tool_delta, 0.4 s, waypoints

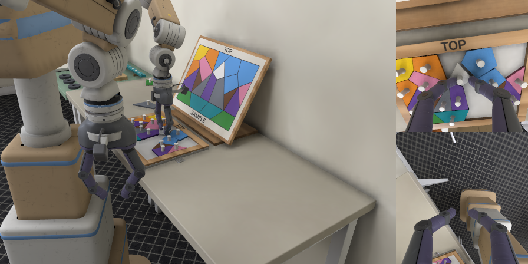R -142 373 496, 0 100 0, -100 0 -8, 23, tips 0 -20 146, 0 20 146. L -103 500 1007, 0 100 0, 48 0 -88, 21, tips 0 20 145, 0 -17 145. Base. Camera 528, 1 45 89, 100 -2 0

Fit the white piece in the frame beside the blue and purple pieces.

R500500500500500500500t500500500i500500500 L503501480500500500495t500497500i500502500 B500500500
